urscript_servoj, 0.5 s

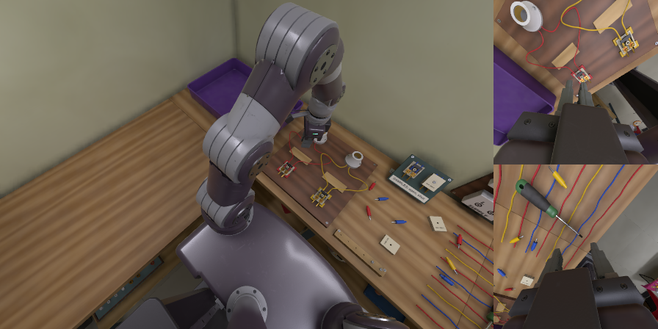R joints 50 38 10 90 -1 42 -2, 347 -531 116, -1 -1 -100, -73 -68 1, 56. L joints 1 17 15 109 0 39 -52, 420 192 163, 0 0 -100, -78 -63 0, 14. Torso joints 700. Base. Camera -12 45 743, 34 34 -88, 71 -70 0
servoj([0.8676, 0.6574, 0.1681, 1.5762, -0.0174, 0.7417, -0.0352]) # right
rq_move(104) # right
servoj([0.0140, 0.3027, 0.2647, 1.8975, 0.0034, 0.6735, -0.9070]) # left
rq_move(217) # left
set_torso([0.700])
set_base([0.000, 0.000, 0.0000])

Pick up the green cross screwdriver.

servoj([0.7516, 0.9093, 0.1263, 1.3070, -0.0036, 0.7921, -0.5243]) # right
servoj([0.0115, 0.3136, 0.2544, 1.8736, -0.0018, 0.6985, -0.8020]) # left
set_base([0.000, 0.000, 0.0001])
